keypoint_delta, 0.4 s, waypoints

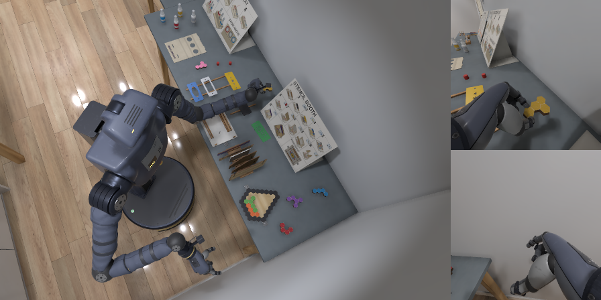R 81 1350 -23, 65 75 13, 26 -6 -96, 58, tips 15 -4 124, 15 96 126, 6 43 74, -10 40 66, -21 39 59. L 356 1482 924, 59 79 14, 22 0 -97, 9, tips 15 -29 124, 16 -62 126, 7 -44 66, -10 -40 58, -21 -40 53. Base. Camera 2351, 8 94 34, 100 -9 0

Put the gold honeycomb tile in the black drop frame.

R500500500498500504501500495t500500500i500501499m500500499l500500499 L423492460498501496506501479t501488497i502511497m500499496r500499498l500499499 B500500500
